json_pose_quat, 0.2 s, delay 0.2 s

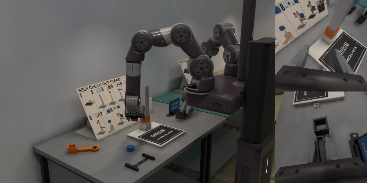R 369 -208 42, -7 70 -71, 99 10 0, 25. L 398 224 123, 43 -61 -66, -82 -58 0, 67. Base. Camera -547 1308 676, 63 -73 -27, -76 -65 -1
{"right": {"position": [0.369, -0.208, 0.042], "rotation": [0.284, -0.620, -0.686, -0.254], "gripper": 0.025}, "left": {"position": [0.398, 0.224, 0.123], "rotation": [0.188, 0.809, -0.421, 0.364], "gripper": 0.067}, "base": [0.000, 0.000, 0.000]}

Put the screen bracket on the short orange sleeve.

{"right": {"position": [0.366, -0.164, 0.111], "rotation": [0.283, -0.625, -0.680, -0.259], "gripper": 0.000}}
